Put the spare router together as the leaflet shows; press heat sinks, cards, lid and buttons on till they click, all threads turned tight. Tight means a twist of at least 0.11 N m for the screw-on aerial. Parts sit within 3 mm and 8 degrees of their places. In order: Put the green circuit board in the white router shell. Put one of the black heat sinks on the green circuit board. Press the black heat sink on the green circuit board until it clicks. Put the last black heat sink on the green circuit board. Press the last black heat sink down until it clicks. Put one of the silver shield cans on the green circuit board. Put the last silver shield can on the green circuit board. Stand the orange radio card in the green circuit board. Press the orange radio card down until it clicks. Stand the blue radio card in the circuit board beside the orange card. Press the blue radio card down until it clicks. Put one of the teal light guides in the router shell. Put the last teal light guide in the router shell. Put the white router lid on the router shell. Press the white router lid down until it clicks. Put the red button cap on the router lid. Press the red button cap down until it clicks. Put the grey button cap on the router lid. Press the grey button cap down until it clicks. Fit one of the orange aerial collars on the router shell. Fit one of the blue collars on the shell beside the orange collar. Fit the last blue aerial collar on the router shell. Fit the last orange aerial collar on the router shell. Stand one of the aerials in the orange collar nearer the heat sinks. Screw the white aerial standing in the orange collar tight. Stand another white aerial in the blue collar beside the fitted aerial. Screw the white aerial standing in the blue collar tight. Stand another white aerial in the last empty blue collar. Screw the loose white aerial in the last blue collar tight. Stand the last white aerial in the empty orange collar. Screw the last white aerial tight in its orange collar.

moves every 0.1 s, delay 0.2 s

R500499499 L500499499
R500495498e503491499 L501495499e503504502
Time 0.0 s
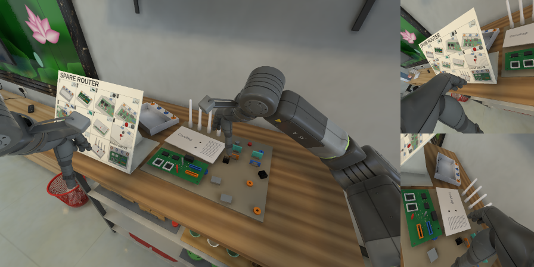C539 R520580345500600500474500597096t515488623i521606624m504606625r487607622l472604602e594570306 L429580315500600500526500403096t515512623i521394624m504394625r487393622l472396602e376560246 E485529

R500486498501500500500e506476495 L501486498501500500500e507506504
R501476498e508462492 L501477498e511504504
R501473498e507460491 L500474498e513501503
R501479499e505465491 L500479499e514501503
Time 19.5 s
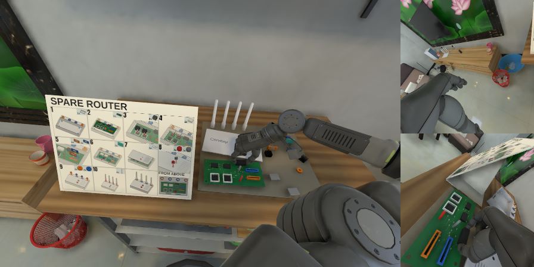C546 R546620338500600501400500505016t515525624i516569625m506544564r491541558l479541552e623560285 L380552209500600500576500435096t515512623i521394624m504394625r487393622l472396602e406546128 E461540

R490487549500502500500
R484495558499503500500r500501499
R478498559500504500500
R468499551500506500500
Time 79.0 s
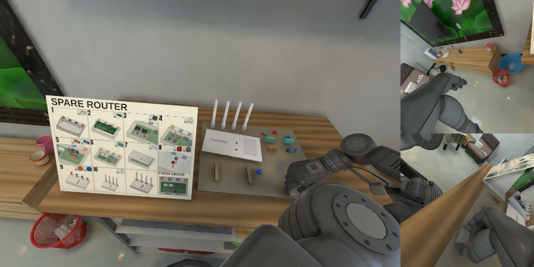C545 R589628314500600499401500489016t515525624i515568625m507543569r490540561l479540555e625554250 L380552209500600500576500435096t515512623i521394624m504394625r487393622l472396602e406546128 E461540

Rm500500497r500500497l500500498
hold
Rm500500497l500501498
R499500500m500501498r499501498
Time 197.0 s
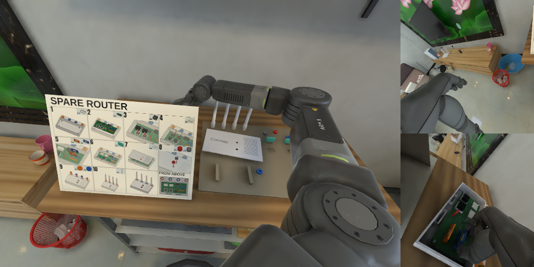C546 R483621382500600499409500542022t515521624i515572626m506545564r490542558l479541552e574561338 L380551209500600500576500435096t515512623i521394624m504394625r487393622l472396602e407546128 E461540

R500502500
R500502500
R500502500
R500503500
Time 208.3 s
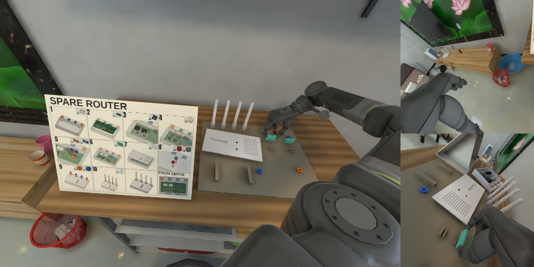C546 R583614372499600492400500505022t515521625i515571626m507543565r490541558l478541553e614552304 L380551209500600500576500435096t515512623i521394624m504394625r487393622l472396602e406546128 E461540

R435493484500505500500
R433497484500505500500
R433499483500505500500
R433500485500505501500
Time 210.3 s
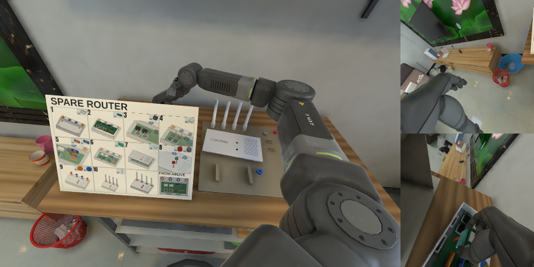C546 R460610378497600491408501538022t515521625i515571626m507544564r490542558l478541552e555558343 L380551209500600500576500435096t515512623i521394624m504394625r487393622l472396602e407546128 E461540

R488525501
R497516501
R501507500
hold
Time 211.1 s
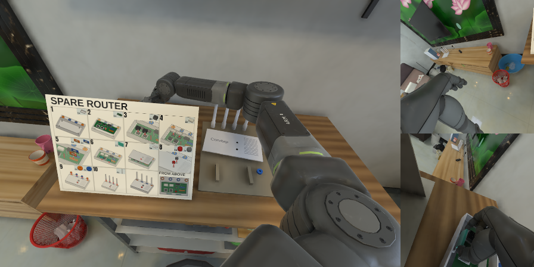C546 R451619379496600492409500541022t515521625i515571626m507544564r490542557l478541552e547562344 L380551209500600500576500435096t515512623i521394624m504394625r487393622l472396602e407546128 E461540

hold
R503499500
hold
hold
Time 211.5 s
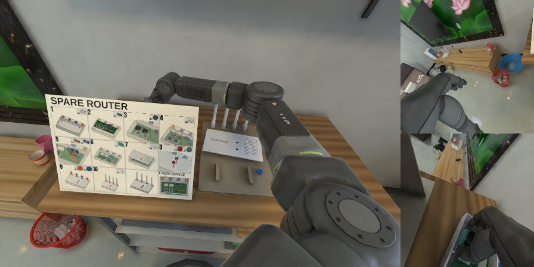C546 R451619379496600492409500541022t516521625i515571626m507544564r490542557l478541552e547562344 L380551209500600500576500435096t515512623i521394624m504394625r487393622l472396602e407546128 E461540

R501499499t500508498
hold
hold
R500499498499499500500
R499500497
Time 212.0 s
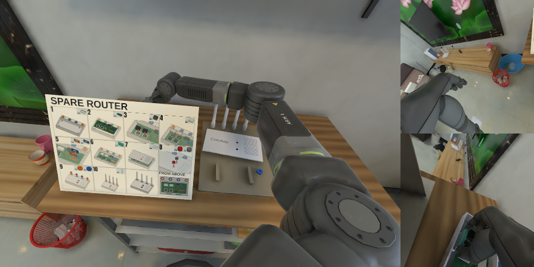C546 R452619379496600492409500541022t516521624i515571626m507544564r490542557l478541552e548562343 L380551209500600500576500435096t515512623i521394624m504394625r487393622l472396602e407546128 E461540

R499501497500499499500
R500503499
R501503500
R501503500t499507499
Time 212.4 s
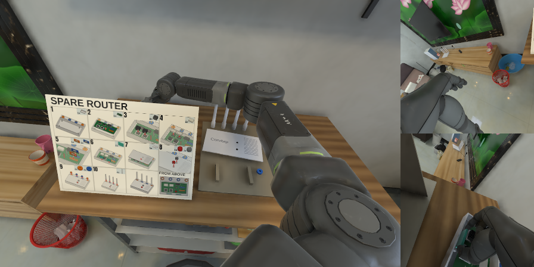C546 R451619378497600492408501540022t516521624i515571626m507544564r490542557l478541552e547562343 L380551209500600500576500435096t515512623i521394624m504394625r487393622l472396602e407546128 E461540

R501502500
R501502500
R501502500
hold
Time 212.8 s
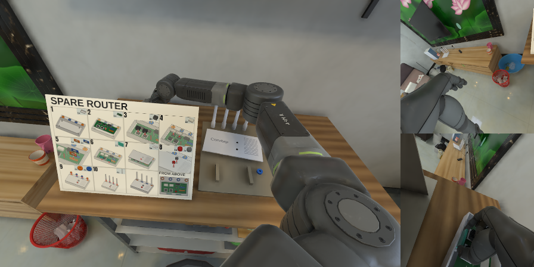C546 R452620378497600492408501540022t515521624i515571626m507544564r490542557l478541552e547562343 L380551209500600500576500435096t515512623i521394624m504394625r487393622l472396602e407546128 E461540

hold
R501503500
R501506500
R501506500
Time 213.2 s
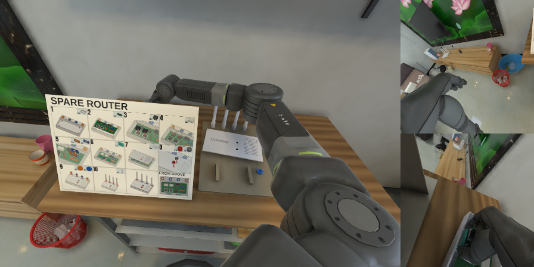C546 R452621378497600492408501540022t515521624i515571626m507544564r490542557l478541552e547563343 L380551209500600500576500435096t515512623i521394624m504394625r487393622l472396602e407546128 E461540

R500504500
hold
hold
hold
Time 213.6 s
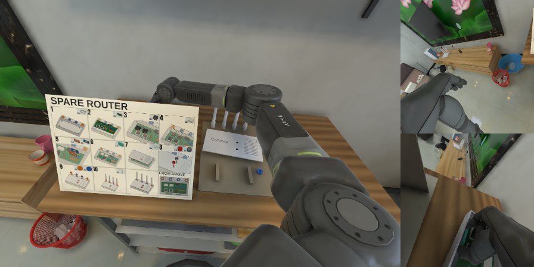C546 R451623378497600492408501540022t515520624i515571626m507544564r490542557l478541552e547564343 L380551209500600500576500435096t515512623i521394624m504394625r487393622l472396602e407546128 E461540

Rt500504499i500496499
Rt501500500i500499500
Rt500499500i500501500
Rt500499500i500502500
Rt500498500i501503500
Rt500497500i501503500
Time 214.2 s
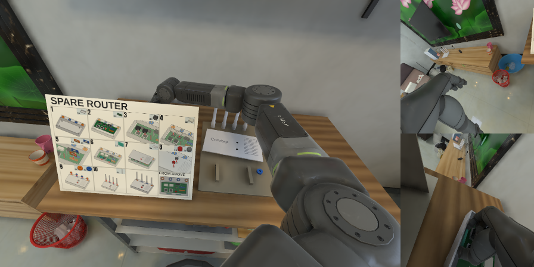C546 R451623378497600492408501540025t515519624i515573626m507544564r490542557l478541552e547564343 L380551209500600500576500435096t515512623i521394624m504394625r487393622l472396602e407546128 E461540

Ri500503500
Rt499500500i500503500
R501496500t500501500
R501491500
R506480501499502501500i500501500
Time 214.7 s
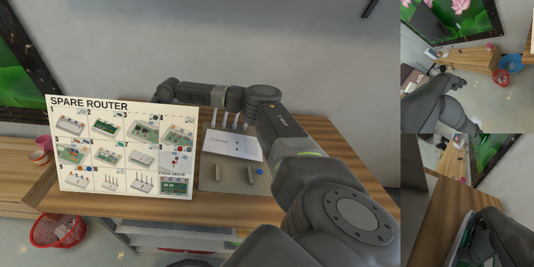C546 R451623378497600492408501540029t515517624i515576626m507544564r490542557l478541552e547564343 L380551209500600500576500435096t515512623i521394624m504394625r487393622l472396602e407546128 E461540

R515469503499507501500i500499500
R532469506499515501500i500501500m500500503r500500502l500500502e533481498
R551482506499525501500i499500500m500499506l500500503e549483494
R564495503499531502500m500500506r500498506
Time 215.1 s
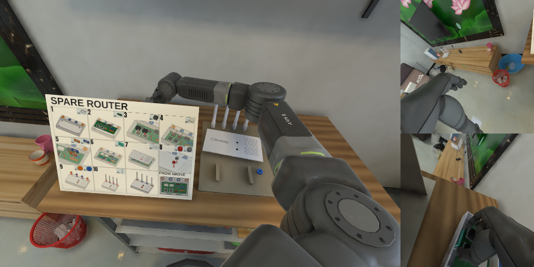C546 R455615378496600491411500545028t515517624i515577626m507544564r490542557l478541552e554559343 L380552209500600500576500435096t515512623i521394624m504394625r487393622l472396602e407546127 E461540

R569501497499534503500i500499500m500500506l500500503
R569500493500535503500r500500503l501498503
R568501490499535503500m500500503r500500502l501498503
R567501490499535503500r500500502l501499503
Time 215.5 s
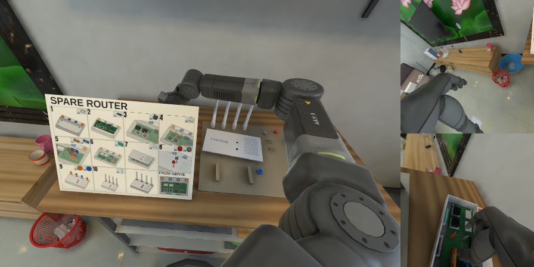C546 R482613379489599495441498581028t515517624i515576626m507544572r490541563l478540557e577556337 L380551209500600500576500435096t515512623i521394624m504394625r487393622l472396602e407546128 E461540

R568501491499535503500
R569501491500535503500r500500502
R568501491500535503500
R568502491499535502500
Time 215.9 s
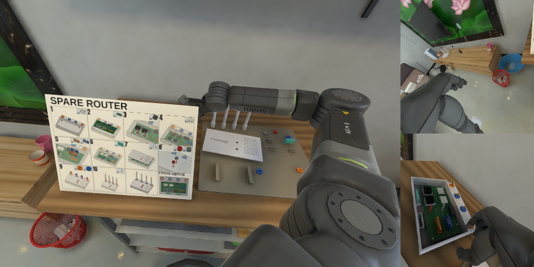C546 R505613376484599500478496598028t515517624i515576626m507544574r490541565l479539560e595556326 L380551209500600500576500435096t515512623i521394624m504394625r487393622l472396602e406546128 E461540

R567502491499535502500
R568502492499535502500
R567502492500535503500
R567502492499535503500e522497469
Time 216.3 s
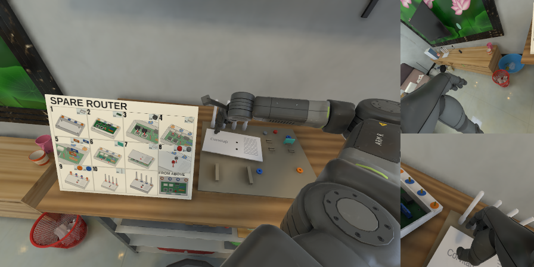C546 R535613373481598510531496595028t515517624i515576626m507544574r490541566l479539560e608554314 L380551209500600500576500435096t515512623i521394624m504394625r487393622l472396602e406546128 E461540

R567502491499535503500
R566501492499535502500
R567501493500535502500
R566501496501535501500
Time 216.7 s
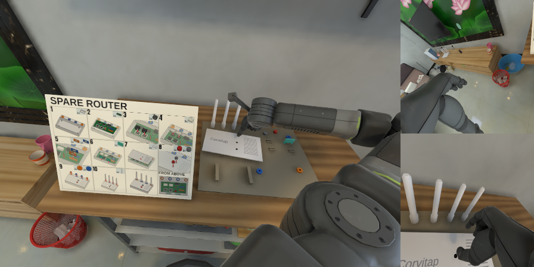C546 R558614370483597517567499575028t515517624i515576626m507544574r490541566l479539560e616552301 L380551209500600500576500435096t515512623i521394624m504394625r487393622l472396602e406546128 E461540

R566502499501535501500e509500481
R566502502501535501500e506502486
R566501503502534500500e504502490
R559501503502531500500e503501493
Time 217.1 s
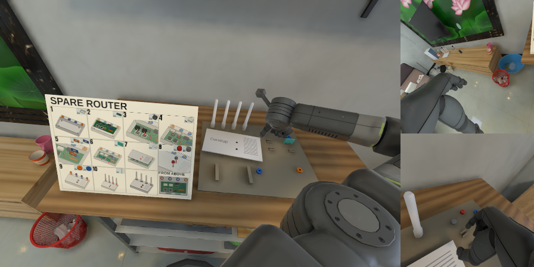C546 R587615369491596526595501530028t515517624i515576626m507544574r490541566l479539560e620552293 L380551209500600500576500435096t515512623i521394624m504394625r487393622l472396602e406546128 E461540

R545500503502524500500
R527500502501515500500
R512499501
hold
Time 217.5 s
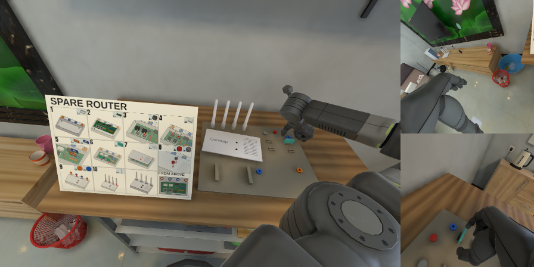C546 R607615370500596529600501497028t515517624i515576626m507544574r490541566l479539560e620552292 L380551209500600500576500435096t515512623i521394624m504394625r487393622l472396602e406546128 E461540

R499499500500500499500
hold
hold
hold
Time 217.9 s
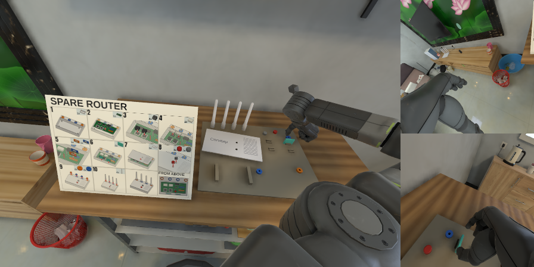C546 R608615370501596529600500495028t515517624i515576626m507544574r490541566l479539560e620552292 L380551209500600500576500435096t515512623i521394624m504394625r487393622l472396602e406546128 E461540

hold
R498499501
R497499502
hold
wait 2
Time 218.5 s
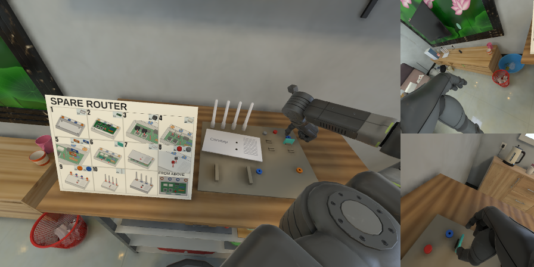C546 R607615371501596529600500495028t515517624i515576626m507544574r490541566l479539560e620552292 L380551209500600500576500435096t515512623i521394624m504394625r487393622l472396602e406546128 E461540

R499507500500501500500t500498500i500502499
R499514499
R499517499500501500500i500501500
R499515500
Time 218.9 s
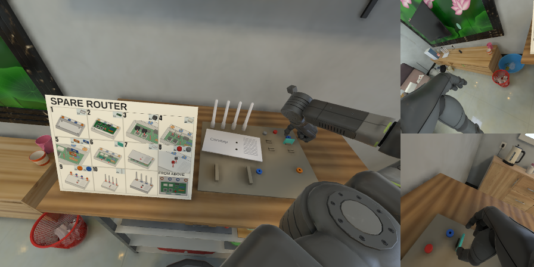C546 R607618371502596529600500495030t515516624i515578625m507544574r490541566l479539560e620552293 L380551209500600500576500435096t515512623i521394624m504394625r487393622l472396602e406546128 E461540

R499511500
R499507500
R499503500
hold
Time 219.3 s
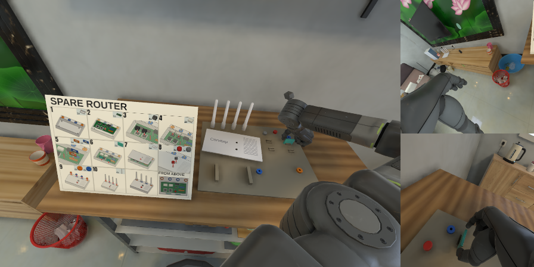C546 R607623370502596530600500494030t515516624i515578625m507544574r490541566l479539560e619552294 L380551209500600500576500435096t515512623i521394624m504394625r487393622l472396602e406546128 E461540

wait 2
Rt501505500i500495500
hold
Rt500505500i500495500
Rt500504500i500495500
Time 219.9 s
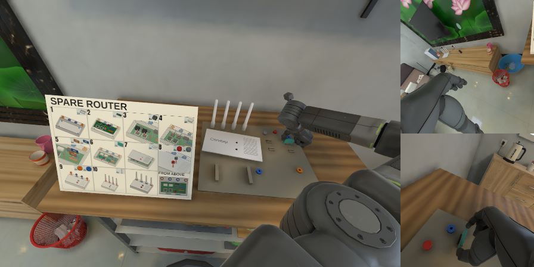C546 R607623370502596529600500494027t515518624i515575625m507544574r490541566l479539560e619552295 L380551209500600500576500435096t515512623i521394624m504394625r487393622l472396602e406546128 E461540

Rt499500500i500499500
Rt500504499i500495499m500500499r500500498l500500499
Rt501506499i501493499m500500497r500500497l501500497
Rt501508499i501492499
Rm500500497r500500497l501500497
Rm500500497r500500497
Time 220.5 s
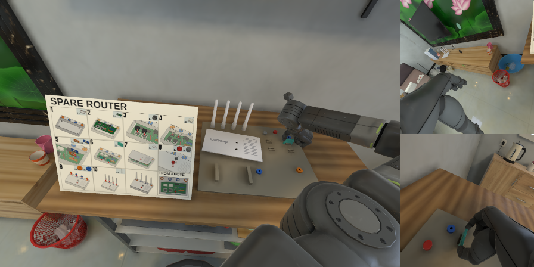C546 R607623370502596529600500494022t515520624i515571626m507544571r490540564l479539557e619552295 L380551209500600500576500435096t515512623i521394624m504394625r487393622l472396602e406546128 E461540

Rm500500497l500500498
Rm500500497r500500497l500500498
hold
Rm500500497r500501498l500501498
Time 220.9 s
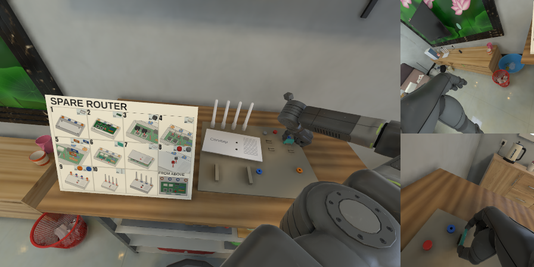C546 R607623370502596529600500494022t515521624i515571626m507544568r490540561l479539555e619552295 L380551209500600500576500435096t515512623i521394624m504394625r487393622l472396602e406546128 E461540

R499495501
R498488501
R493472500500497500500r500501499l500501499
R485461500500492500500e505501488
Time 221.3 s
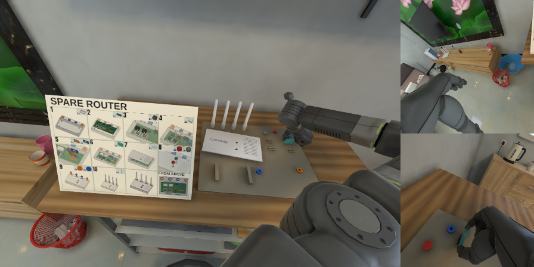C546 R607621370502596529600500494022t515521624i515571626m507544565r490541559l478540553e619552294 L380551209500600500576500435096t515512623i521394624m504394625r487393622l472396602e406546128 E461540

R466468500500481500500e503501492
R448483501500470500500e500501498
R437495502500463499500e499499502
R434499502500462499500e499500504
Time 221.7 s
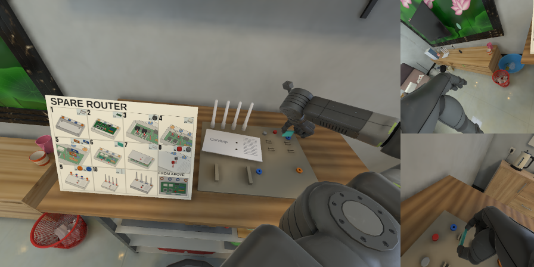C546 R592610370493596528597500523022t515521624i515571626m507544565r490542558l478541552e620552292 L380551209500600500576500435096t515512623i521394624m504394625r487393622l472396602e406546128 E461540

R434499503500461500500
R434499504500462501500
R434499505500461501500
R434500505500461500500
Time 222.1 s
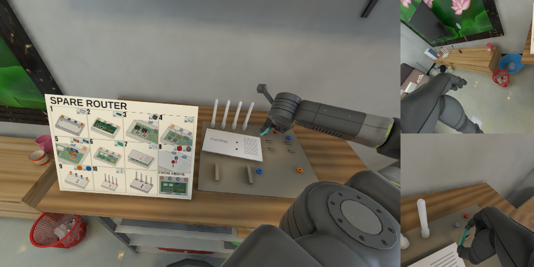C546 R566609371480596521573500569022t515521624i515571626m507544565r490542558l478541552e619552295 L380551209500600500576500435096t515512623i521394624m504394625r487393622l472396602e406546128 E461540

R434499506500462500500
R434499506500462500500
R433499506500461501500
R434500506500462501500
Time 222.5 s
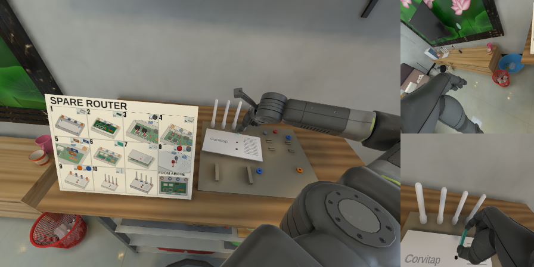C546 R540609372473596508528500596022t515521624i515571626m507544565r490542558l478541552e615552303 L380551209500600500576500435096t515512623i521394624m504394625r487393622l472396602e406546128 E461540

R434499507500462501500
R432499507500462500500
R433499506500462500500
R433500505500462500500e462504538
